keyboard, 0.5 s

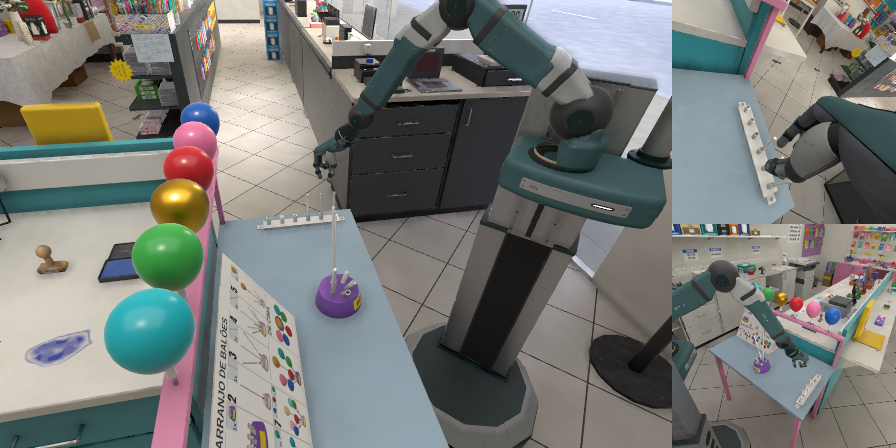R -22 580 1024, -2 99 -13, -78 7 62, 11, tips 15 29 125, 16 65 126, 6 44 74. Base. Camera 673, 2 60 80, 100 -3 0

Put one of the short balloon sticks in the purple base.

> a12 f62 w62 i7 q5 l1 x1
